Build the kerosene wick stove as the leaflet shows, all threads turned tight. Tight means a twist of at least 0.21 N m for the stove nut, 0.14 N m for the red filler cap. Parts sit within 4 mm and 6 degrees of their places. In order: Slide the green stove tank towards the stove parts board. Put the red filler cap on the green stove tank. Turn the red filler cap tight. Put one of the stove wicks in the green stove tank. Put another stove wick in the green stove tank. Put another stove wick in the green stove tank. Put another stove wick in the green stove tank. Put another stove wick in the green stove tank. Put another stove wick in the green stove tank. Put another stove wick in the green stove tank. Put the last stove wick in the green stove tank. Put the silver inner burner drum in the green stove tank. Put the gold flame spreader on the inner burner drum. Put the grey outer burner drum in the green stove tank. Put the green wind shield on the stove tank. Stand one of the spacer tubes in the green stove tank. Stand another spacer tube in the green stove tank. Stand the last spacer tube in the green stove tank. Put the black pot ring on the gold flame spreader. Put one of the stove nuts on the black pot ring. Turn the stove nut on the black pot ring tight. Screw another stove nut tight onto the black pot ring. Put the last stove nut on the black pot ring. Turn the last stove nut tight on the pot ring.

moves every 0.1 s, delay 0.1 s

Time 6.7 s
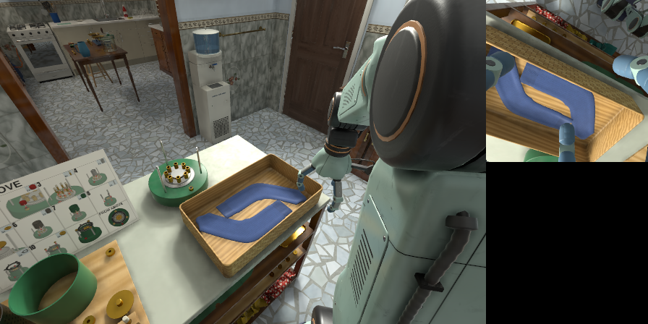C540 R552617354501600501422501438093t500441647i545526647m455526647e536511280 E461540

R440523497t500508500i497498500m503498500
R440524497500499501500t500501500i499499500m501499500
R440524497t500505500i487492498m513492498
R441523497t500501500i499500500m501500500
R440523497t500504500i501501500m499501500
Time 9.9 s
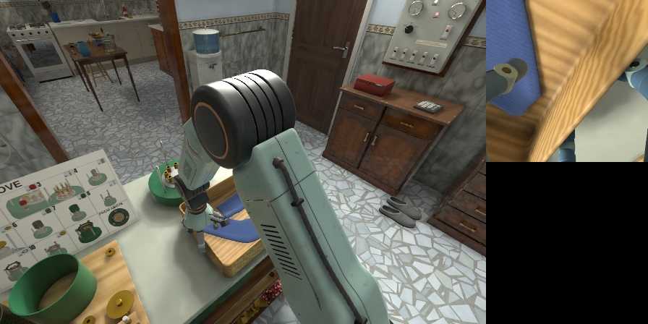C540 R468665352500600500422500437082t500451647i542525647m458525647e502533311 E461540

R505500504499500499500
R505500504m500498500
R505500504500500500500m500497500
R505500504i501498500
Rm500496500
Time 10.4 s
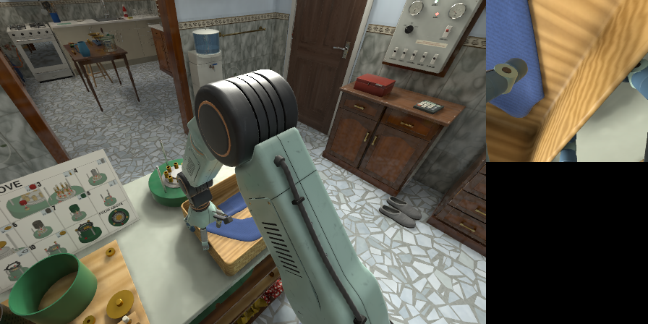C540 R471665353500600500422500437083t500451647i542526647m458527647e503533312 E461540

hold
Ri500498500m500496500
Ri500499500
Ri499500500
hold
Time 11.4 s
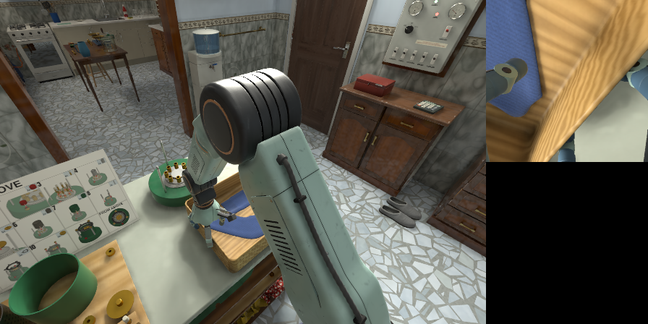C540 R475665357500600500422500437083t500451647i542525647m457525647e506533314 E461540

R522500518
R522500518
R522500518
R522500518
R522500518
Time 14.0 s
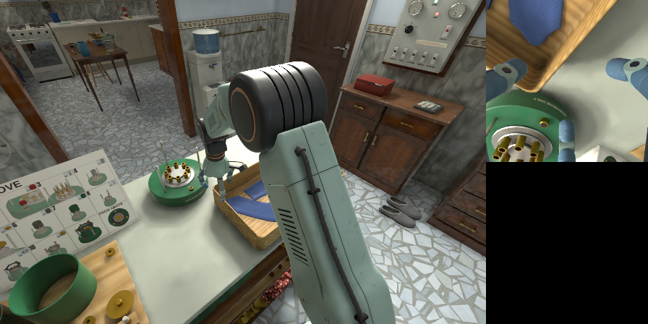C540 R478641386499600504434502425082t500451647i542524647m458524647e512532317 E461540

R461487530504488502500
R461487530504487502500
R460487530504487502500
R460487530503488503500
R465490527503489503500
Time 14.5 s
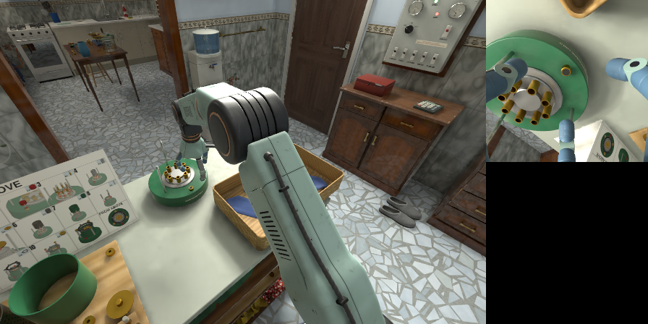C540 R456633403494599510454506411082t500451647i542524647m458524647e503544325 E461540

R469495524503490503500
R476508519503492502500
R481522515502494502500
R483531513501496502500
R485533511501497501500
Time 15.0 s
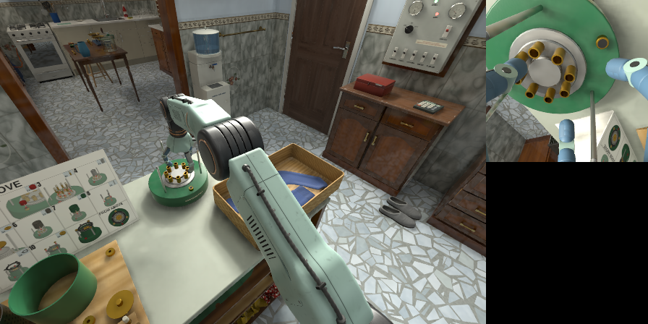C540 R441640414489599512468508405082t500451647i542524647m458524647e495565335 E461540

R489526508
R493516505
R497508503
hold
hold
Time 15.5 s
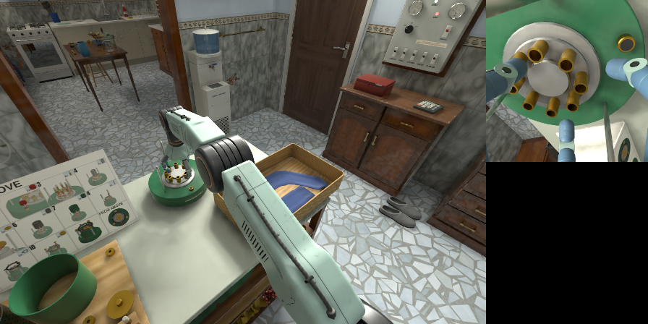C540 R438648417489599512470509405082t500451647i542524647m458524647e492574337 E461540

hold
R499507498500501500500
R498515496
R498517497501501500500
R499514499
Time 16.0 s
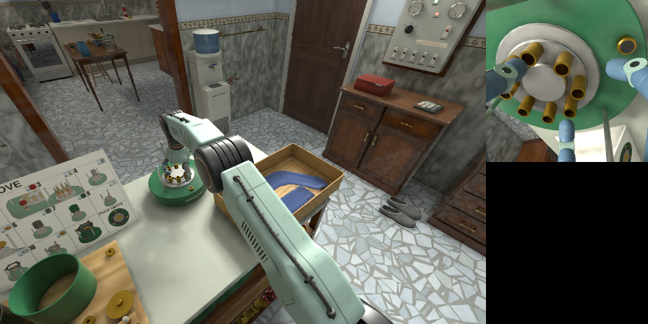C540 R437653416489598513468509406082t500451647i542524647m458524647e492574337 E461540

R500508500
R500503500
hold
hold
R500503500
R500504500
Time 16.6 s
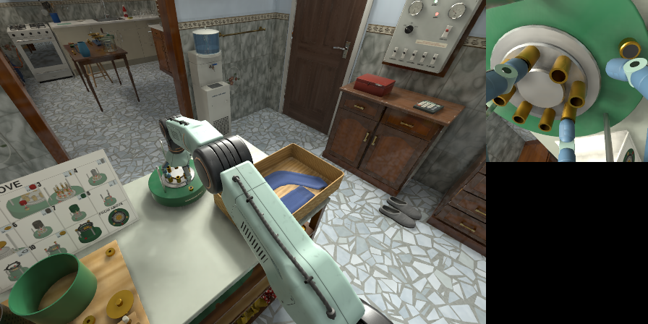C540 R437654416489598515468510406082t500451647i542524647m458524647e491574337 E461540

R500505500
Rm499501500
R500506500
R501506500498500500500
R501506497m498500500
R502506492
R502506486
R503505483t500501500
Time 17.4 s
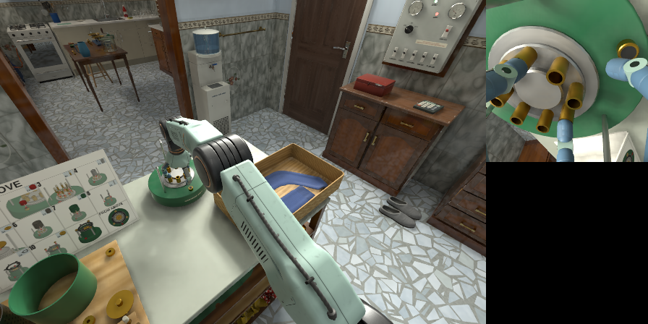C540 R437655415488598515468510406082t500450647i542524647m457521646e492572336 E461540

R503505481t500504500m499505500
R504506479t500506500i496498500m505508501
R505506476t500513499i490494498m512507500
R506506475t500521499i482490497m519505499
R507506474t500525498i482490496m524506498
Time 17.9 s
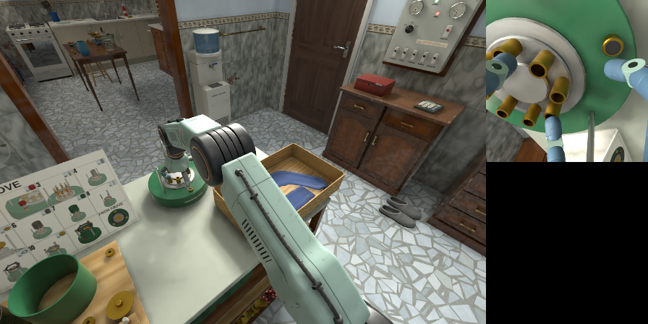C540 R437655408487598516469511405084t500440646i539523646m456506644e493563331 E461540

R507506472t500523499i492496499m520510500
R506506471t500520500i503502501m516514501
R505506472t500518500i509505502m512518502
R504506475t500517500i510506502m510520502
Rt500515500i508505501m509522502
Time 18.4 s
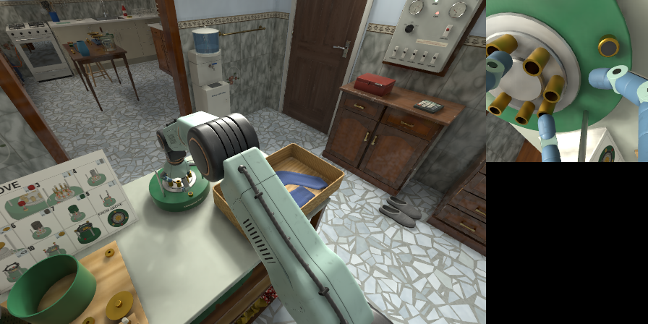C540 R439655401487598517467511406079t500437646i530518645m456499643e493556327 E461540

Rt500514501i507504501m508522503
Rm507522503
Rt500513501i504502501m506522504
R500507489i503501500m506523503
R500508490i501500500m507521503
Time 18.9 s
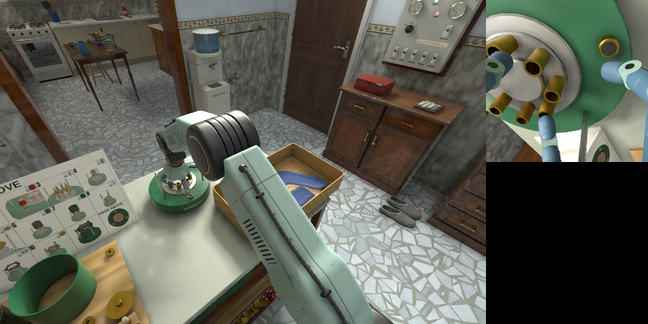C540 R439655399488598516467511406085t500438646i539523647m455500643e493555327 E461540

R500509491t500514500i498499499m509520503
Rt500516500i495497499m511519502
R501510487t500516500i495497499m512518502
R501510481t500515500i497498500m511518503
R502509474t500513500i501500500m510519503
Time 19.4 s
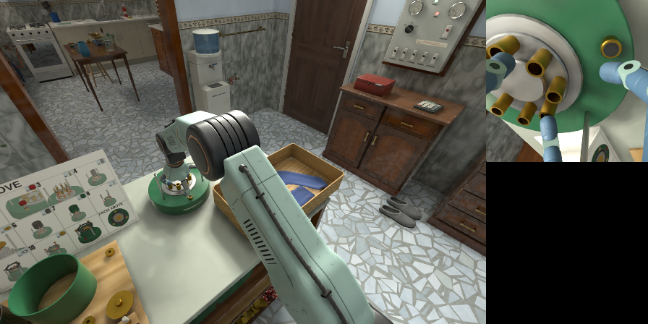C540 R439655399487598517467512406082t500439646i536521646m455502643e493554327 E461540

R503509469t500513501i503502501m508521504
R503509468495498498500t500512501i504502501
R503509469i503502501m507521504
R503509470495499497500t500511501i503502500m506522503
R503509470
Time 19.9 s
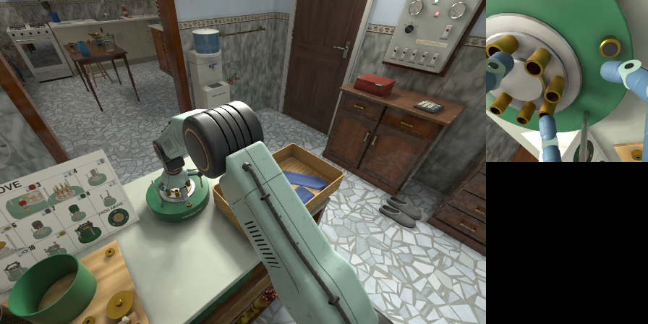C540 R440655389487598516467511406084t500438646i538522647m455500643e494548322 E461540

R503509469i501501500
R503509469495498497500t500514500i497499499m509520503
R503509469t500516500i495497499m511519502
R503509470t500517500i494496499m512518502
R503509470i497498500m512519503
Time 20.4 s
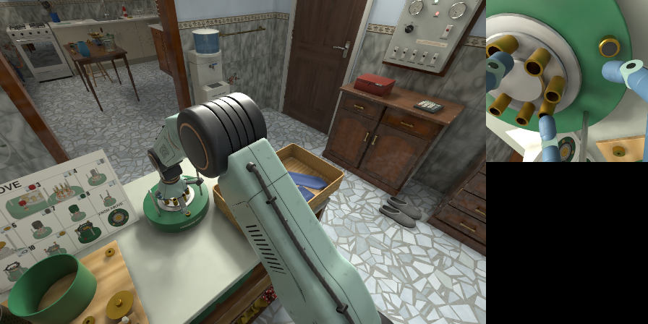C540 R440655378488598515467511406084t500438646i538522646m455501643e494542316 E461540

R504509469t500515500i500500501m510519503
R504509469494499498500t500513501i503502501m508520504
R504509469t500512501i504502501m507521504
R504509469495498497500
R504509469t500512501i503502500m506522503
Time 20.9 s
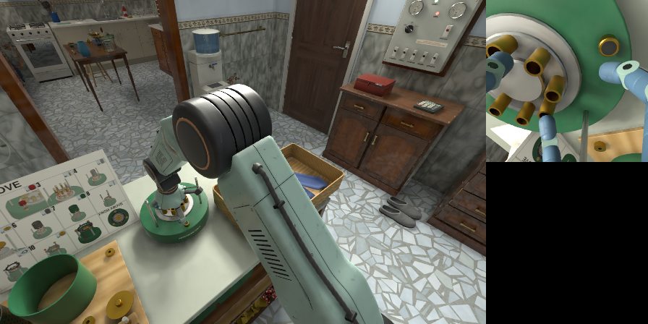C540 R441655366489598514467510406084t500438646i538522647m456500643e495537310 E461540

R504509469
R504509469495499497500
R504508469t500514500i498499499m508521503
R504508470t500516500i495497499m510520503
R504508470495498497500t500517500i495497499m512519503
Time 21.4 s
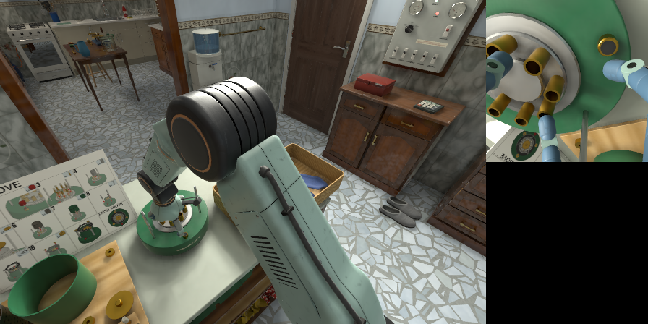C540 R442655356490598514467510406086t500438646i540523647m456500643e496534306 E461540

R504508470m511519503
R504508471495499498500t500514500i500500501m510520503
R504509473495499498500t500513501i503501501m508521504
R503509478i504502501
R503509485t500512501m506522503
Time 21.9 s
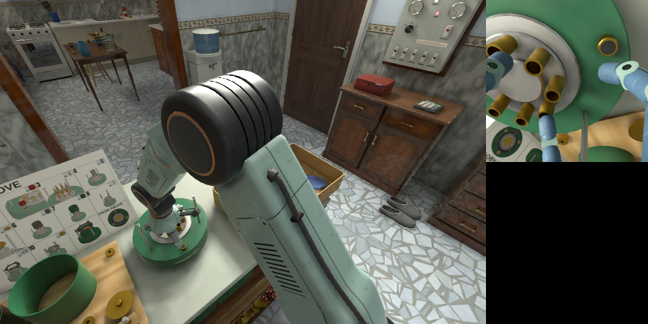C540 R443655345490599513467509406083t500438645i537521647m456500643e496530301 E461540

Ri503502500
hold
Rm506522504
R503508488t500513501i498499500m508521504
R503508483t500515501i496498499m510519503
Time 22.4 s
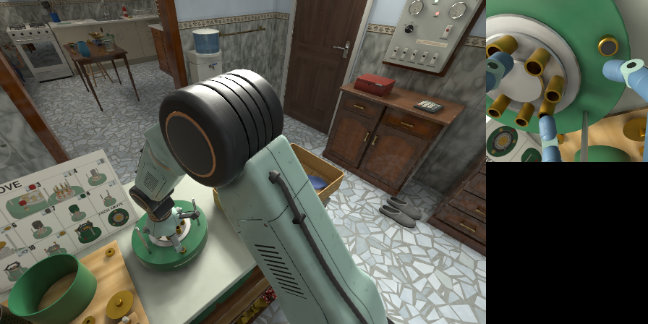C540 R443655344490599513467509406085t500438645i540523647m455501643e496530301 E461540

R504508478m511519503
R505508474m510521503
R506508470t500516501i501500500m508522503
R506509468t500515501i502501501m507523503
R507508467i503502501m506523503
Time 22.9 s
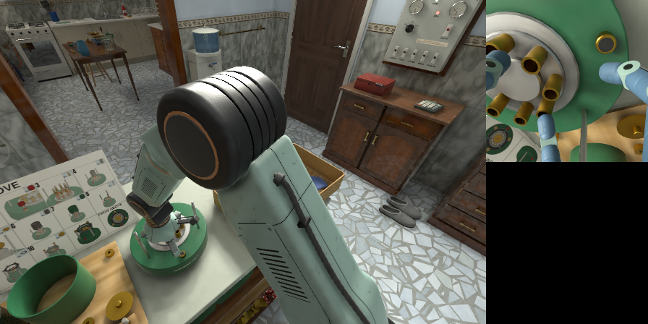C540 R443655338489599512467508406086t500435646i537521646m456499643e497528297 E461540

R508509466i501501500m507523503
R508509467t500519501i498499500m509522503
R508508468t500521501i496498499m511521503
R507508472t500522501i495497499m512520503
Rm511520503
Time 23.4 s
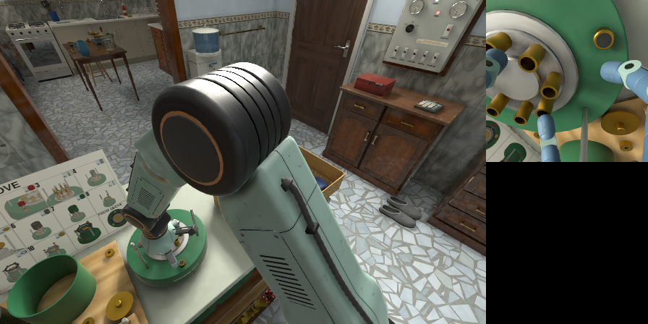C540 R444655330489599512467508406086t500433645i536521646m456498643e498526293 E461540

Rt500521501i500500501m510521503
Rt500519501i503502501m508522504
Rt500518501i504502501m507522504
R504508494t500515501i504502500m506522504
R504506502i504502500
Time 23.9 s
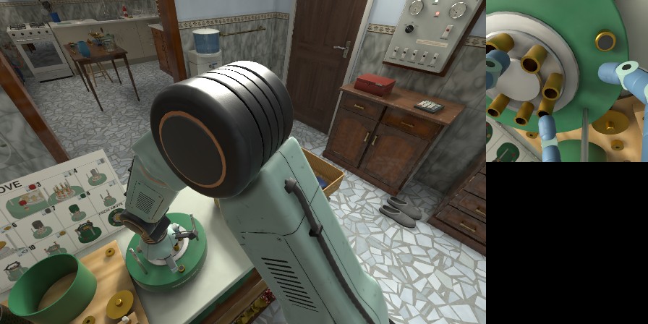C540 R444655328490599512467508406085t500436646i537521647m456500643e498526294 E461540

R504504509
R504503515t500511500i499500500m508516502
R502498514497499498500t500507500i497498500m509510501
R501491507t500505500i498499500m504506500
R502478503t500503500i501500500m501503500
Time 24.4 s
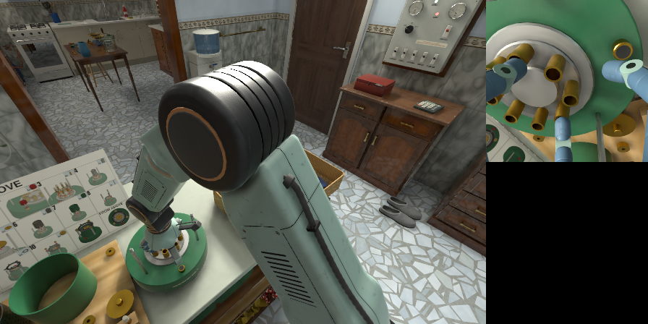C540 R446654334491599509468506405074t500452646i538522646m462520646e500526297 E461540

R504466503t500499500i505503500m495504500
R506460505
R505473505499501499500
R502491502
hold
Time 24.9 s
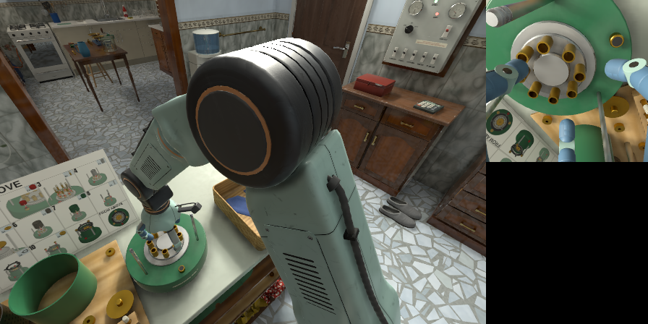C540 R448639336492599508468505405080t500452646i542524646m458524646e507521293 E461540

R500500500
R504495503
R508490507500501500500
R513483511500504500500
R519477515499506499500
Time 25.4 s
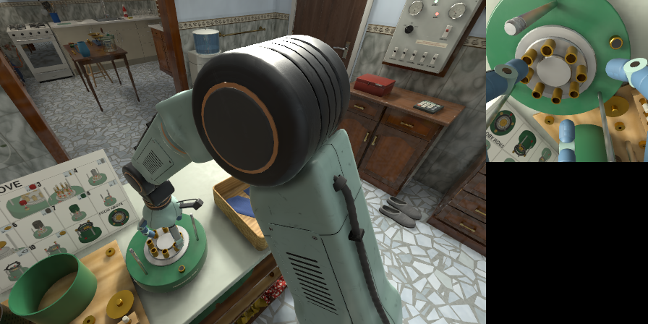C540 R450636338492599508467505406081t500451646i542524646m458524646e509520292 E461540

R521483517499506499500
R523495519499507499500
R527507522498508498500
R532515527498510498500
R536519530498511499500
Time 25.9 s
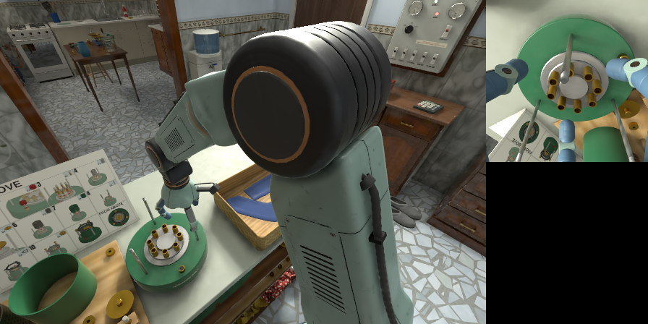C540 R462631347495600506455503411081t500451646i542524646m458524646e514518293 E461540

R538520531498511499500
R539520531499512498500
R538520531499512498500
R538520531498512498500
R538520532498512499500
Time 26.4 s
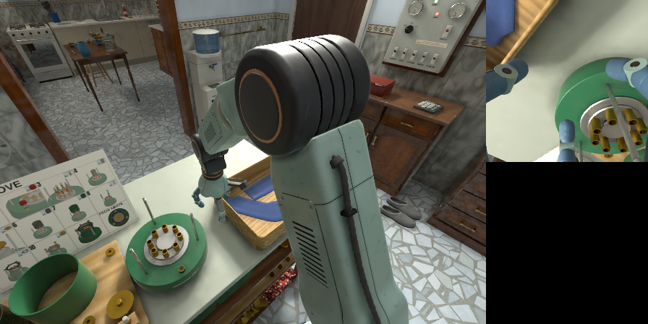C540 R484642366498600503436501424081t500451646i542524646m458524646e516524308 E461540

R536519530499511499500
R533516527499509499500
R524512519499506499500
R516509513
R509505507
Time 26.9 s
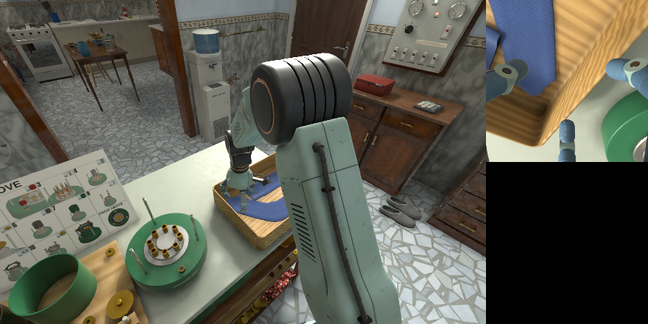C540 R501651379500600499424499435081t500451646i542524646m458524646e520531319 E461540

hold
hold
hold
R500506500
R500512500
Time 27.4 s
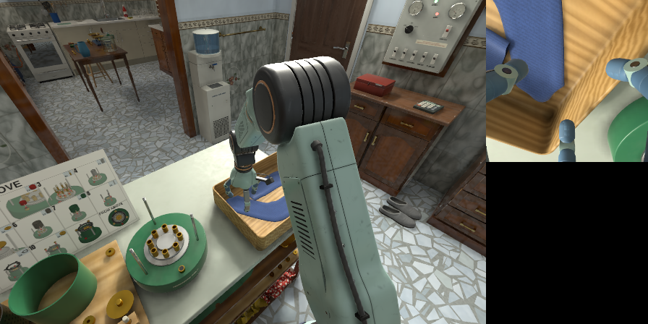C540 R503652381500600500424500435081t500451646i542524646m458524646e520531319 E461540

R500518500
R499521500
R499518500
R499512499
R494506495
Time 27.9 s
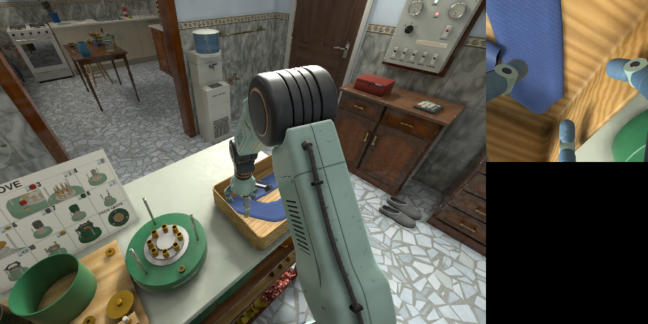C540 R502661381500600500424500435081t500451646i542524646m458524646e519535323 E461540

R488502490
R484500487
R481500484
R479500483
R480500483m499503500
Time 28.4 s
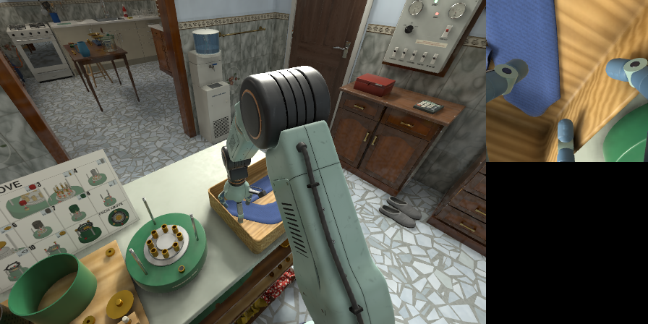C540 R495662374500600500424500435081t500451646i542524646m458523646e514534321 E461540

R480500483m499503501
R480500483m499504501
R480500483
R480500484
R483500486
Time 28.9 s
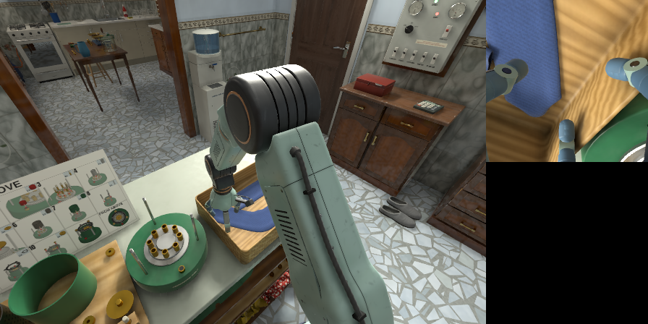C540 R484662365500600500424500435082t500451646i543524646m457525647e509533316 E461540

R487500489
R493499494
hold
Ri500503500
Rm500504499
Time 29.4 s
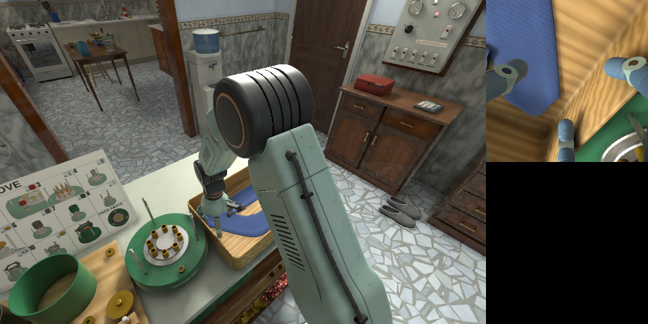C540 R479662361500600500424500435081t500451646i543522646m457523647e508532315 E461540

Ri500504500
hold
Ri500504500m499505499
Rm499506499
Rm499506500
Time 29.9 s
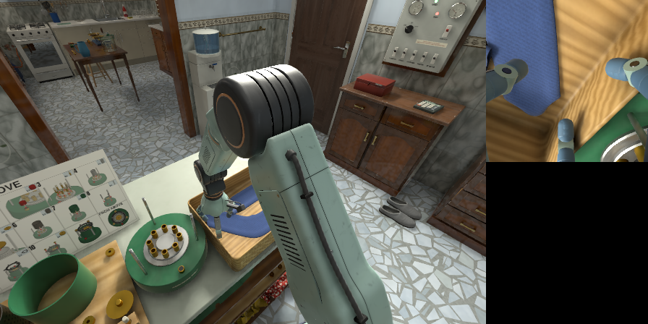C540 R480662361500600500424500435080t500451646i543524647m458523646e508533315 E461540

Rm498507500
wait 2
Rm498507500
Rm498508500
R500499500
R502498502i500501500
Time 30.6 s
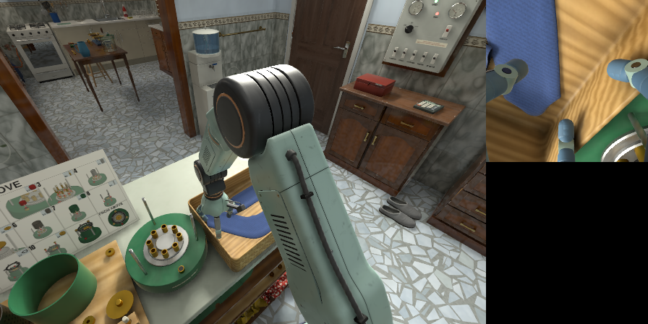C540 R480662361500600500424500436081t500451646i542526647m458523646e508532315 E461540

R503494503i500499500
R502487502
R501478501i500498500m499502500
R500466501m500496500
R500456500m501494500
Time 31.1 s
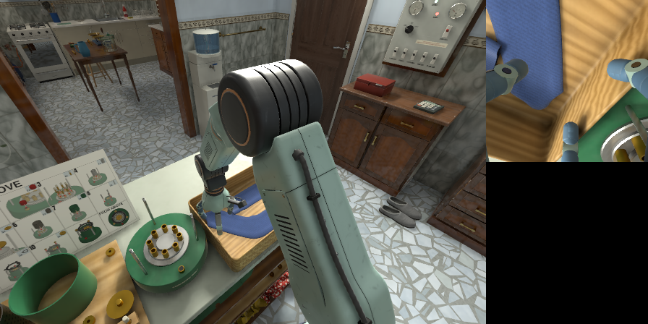C540 R481656362500600500424500435085t500451646i543525647m456530646e510530312 E461540

R500449500
R501448500
R500452501
R500459501
R500471500
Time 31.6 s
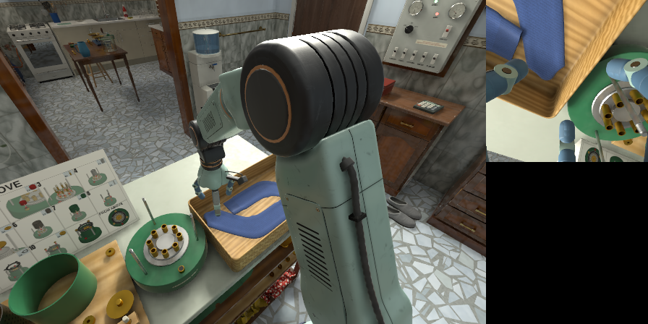C540 R481630363500600500424500435082t500451646i542525647m457525646e518520300 E461540

R500482500
R500493501
hold
hold
R499500500
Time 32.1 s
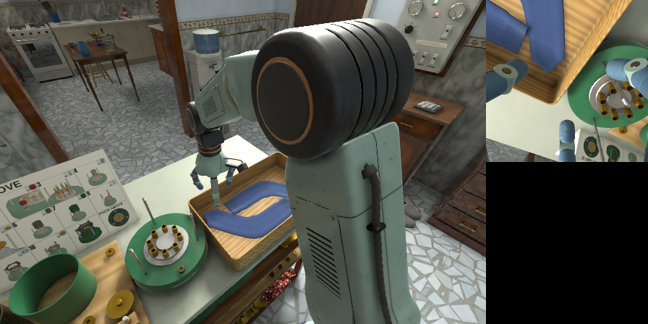C540 R481621363500600500424500435082t500451646i542525647m457525646e520518297 E461540

hold
R500500500 B500503500
B500507500
B500511500
B500514500
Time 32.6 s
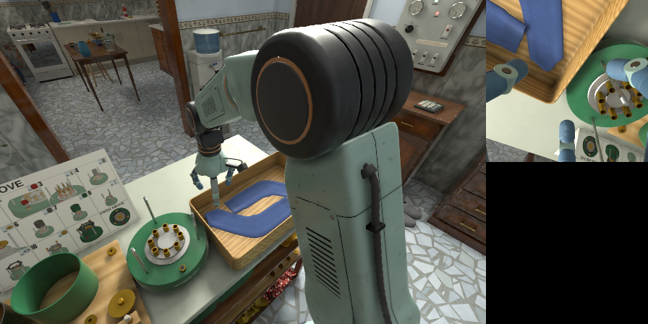C540 R481621363500600500424500435082t500451646i542525647m457525646e520518297 E461540

B501518500
B501522500
B501525499
B500528499
B500531500
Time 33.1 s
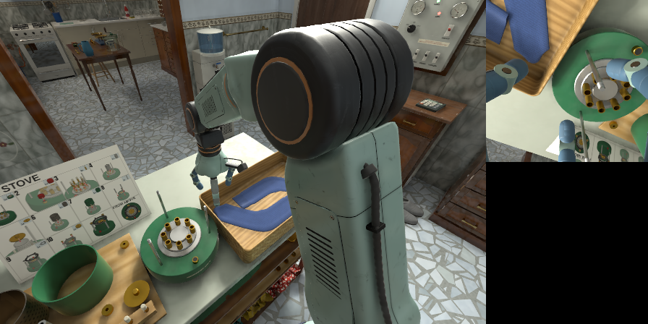C540 R481621362500600500424500435082t500451646i542525647m457525646e520518297 E461540

B501533500
B501535499
B501536499
B501537500
B501538500
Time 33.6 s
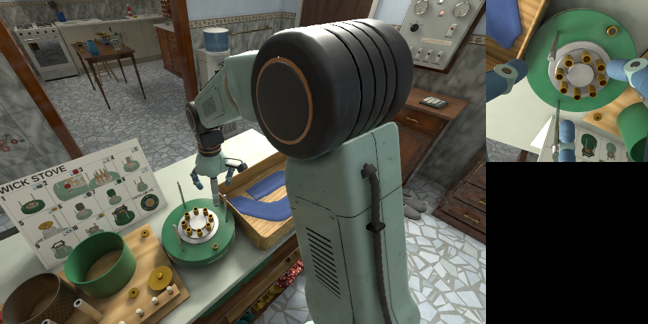C540 R481621363500600500424500435082t500451646i542525647m457525646e521518298 E461540

B501539500
B501539499
B501538499
B501536499
B501534500
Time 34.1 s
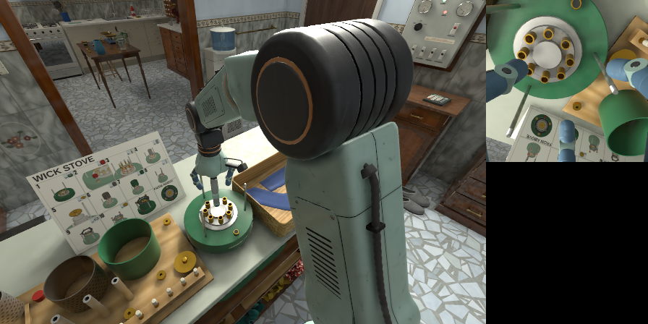C540 R481621363500600500424500435082t500451646i542525647m457525646e521518298 E461540

B501532500
B501531500
B500528500
B500525500
B500522499
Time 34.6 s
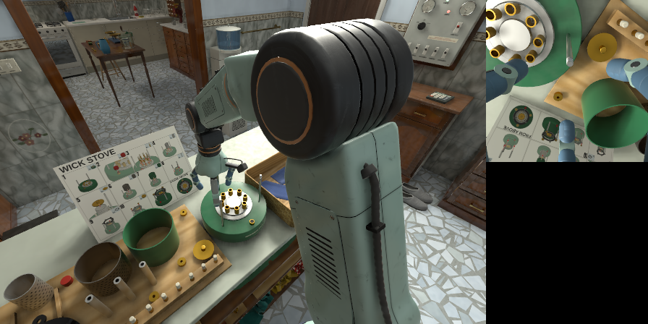C540 R481621363500600500424500435082t500451646i542525647m457525646e521518298 E461540

B501518499
B501514500
B500511500
B500507500
hold
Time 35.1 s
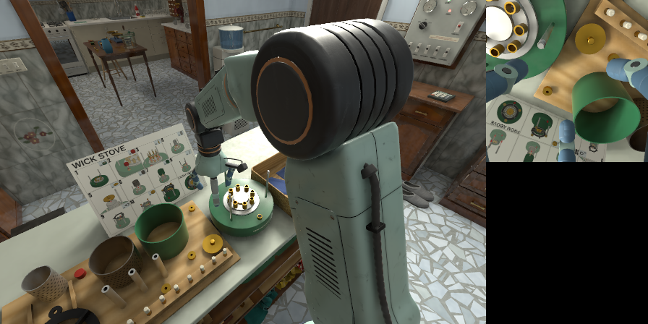C540 R481621363500600500424500435082t500451646i542525647m457525646e520518297 E461540

hold
B500501500
B500502500
B500504500
B500505500
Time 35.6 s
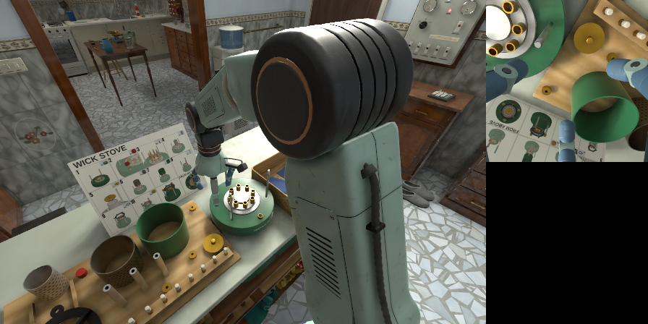C540 R481621363500600500424500435082t500451646i542525647m457525646e520518297 E461540

B500505500
B500505500
B500506500
B500508500
B500508500
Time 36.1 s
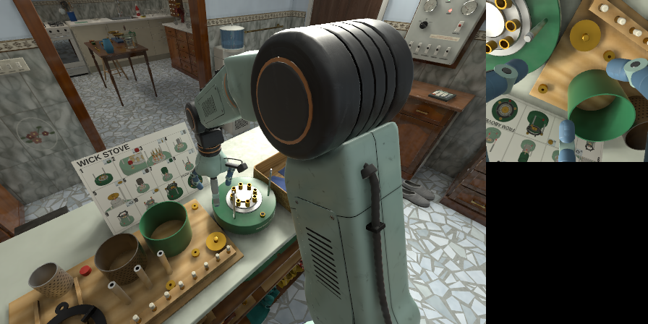C540 R481621363500600500424500435082t500451646i542525647m457525646e520518297 E461540

B501509500
B501509500
B500510499
B500510499
B500510500
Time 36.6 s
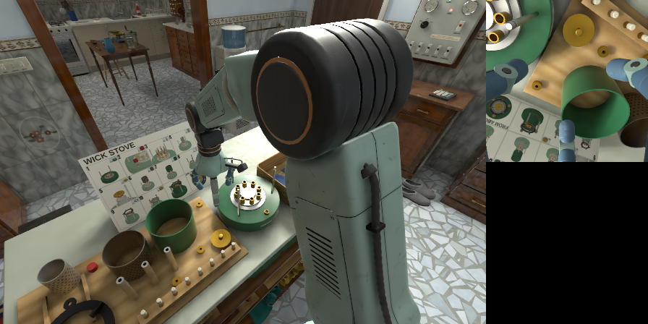C540 R481621363500600500424500435082t500451646i542525647m457525646e520518297 E461540

B500510500
B500511500
B500511500
B500511500
B501510500
